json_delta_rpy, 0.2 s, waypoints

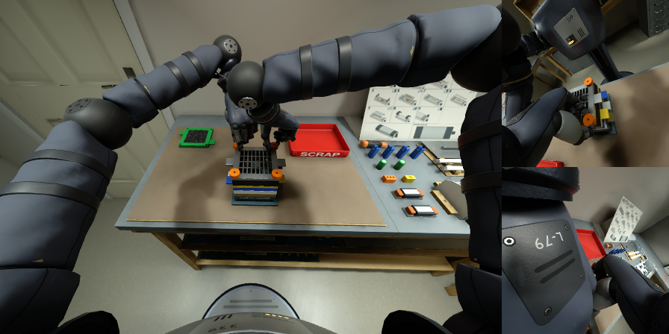R 500 -66 153, 0 0 -100, 65 -76 0, 10, tips 16 30 124, 16 67 125, 6 43 73, -10 40 65, -21 40 59. L 503 36 153, -1 0 -100, 94 34 -1, 11, tips 16 -28 124, 15 -65 125, 7 -43 71, -10 -40 63, -21 -39 57. Base. Head 0 48. Camera 130 0 466, 67 0 -74, 0 -100 0

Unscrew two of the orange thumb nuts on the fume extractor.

{"right": {"position": {"x": -0.8, "y": 0.0, "z": -0.2}, "rotation": {"roll": 0.0, "pitch": 0.0, "yaw": 18.5}, "grip": 0.00, "thumb": {"thumb_x": 1.0, "thumb_y": 11.8, "thumb_z": -3.7}, "index": {"index_x": 1.8, "index_y": -15.1, "index_z": -4.8}, "middle": {"middle_x": 0.0, "middle_y": 0.0, "middle_z": -3.0}, "ring": {"ring_x": 0.0, "ring_y": -0.2, "ring_z": -2.5}, "little": {"little_x": 1.0, "little_y": 0.0, "little_z": -3.0}}, "left": {"position": {"x": -0.6, "y": 0.0, "z": -0.2}, "rotation": {"roll": -0.1, "pitch": -0.5, "yaw": 18.5}, "grip": 0.00, "thumb": {"thumb_x": -0.1, "thumb_y": -6.9, "thumb_z": -2.0}, "index": {"index_x": 0.1, "index_y": 6.2, "index_z": -1.3}, "middle": {"middle_x": 0.0, "middle_y": 0.0, "middle_z": -2.3}, "ring": {"ring_x": 0.0, "ring_y": 0.0, "ring_z": -2.3}, "little": {"little_x": 0.4, "little_y": 0.0, "little_z": -1.1}}, "head": {"pan": -0.1, "tilt": 0.0}}
